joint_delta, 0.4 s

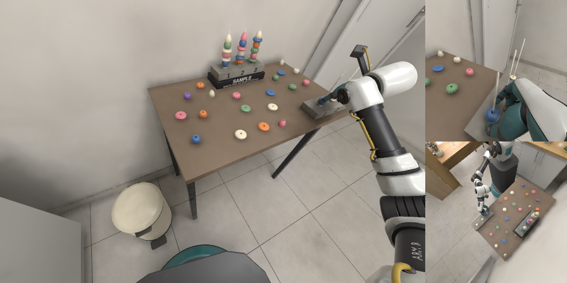R joints 39 63 96 37 -78 81, 583 -590 70, 48 19 -86, 36 -93 0, 24, tips 15 20 124, 15 74 125, 7 43 71, -10 41 61, -22 40 55. Torso joints 138. Base. Head -14 37. Camera 206 -27 409, 59 -19 -79, -24 -97 6

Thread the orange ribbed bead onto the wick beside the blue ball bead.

R671451473472369409508t500494500i500506500m500500502r500499505l501499504 B500500500
